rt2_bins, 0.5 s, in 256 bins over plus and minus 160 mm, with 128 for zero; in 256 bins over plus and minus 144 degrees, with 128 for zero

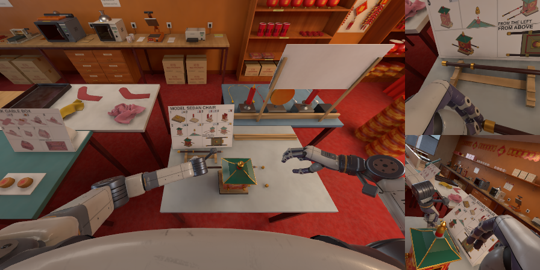R 370 -352 1118, 10 47 -88, 64 65 42, 44, tips 14 18 124, 24 76 125, 6 76 125, -10 40 66, -22 39 59. L 472 4 877, 0 -34 -94, -76 -61 22, 0, tips 15 -42 124, 23 -51 125, 6 -50 125, -10 -42 59, -22 -41 53. Base. Head 0 51. Camera 126 0 1612, 63 0 -78, 0 -100 0

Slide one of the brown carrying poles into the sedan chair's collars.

0 128 128 128 128 128 128 138 128 128 128 128 128 128 128 128 128 128 128 128 128 128 128 128 121 128 128 128 128 255 128 128 128 128 128 128 128 129 128 128 128 129 128 128 129 128 128 128 128 128
